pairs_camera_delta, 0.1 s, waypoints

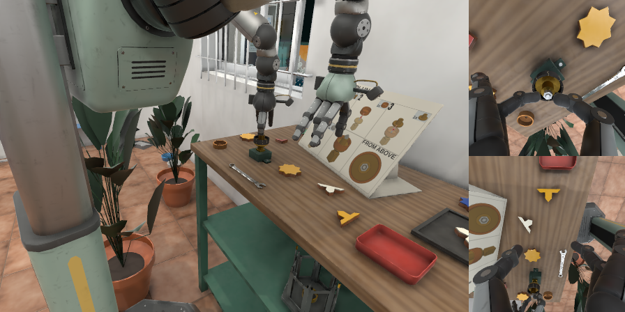R 230 -51 633, -4 91 42, -76 25 -60, 80, tips 0 -50 145, 23 102 129, 0 48 147, -23 102 129. L 97 -82 924, -4 91 41, -20 40 -89, 18, tips 0 19 129, 23 -96 135, 0 -17 130, -23 -101 131. Base. Camera 401, 4 -91 -41

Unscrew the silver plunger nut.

R: position x=+0 y=+0 z=-1 rotation rx=-0.1 ry=+0.5 rz=+0.1 grip=-1 thumb thumb_x=+0 thumb_y=+1 thumb_z=+0 index index_x=+0 index_y=+0 index_z=+0 middle middle_x=+0 middle_y=+0 middle_z=+0 ring ring_x=+0 ring_y=+0 ring_z=+0 | L: position x=+1 y=+0 z=-1 rotation rx=-0.3 ry=+7.6 rz=+2.9 grip=-10 thumb thumb_x=+0 thumb_y=-5 thumb_z=+0 index index_x=+0 index_y=-7 index_z=-6 middle middle_x=+0 middle_y=+6 middle_z=+0 ring ring_x=+0 ring_y=-2 ring_z=-1 | base forward=+0 left=+0 turn_left=+0.0
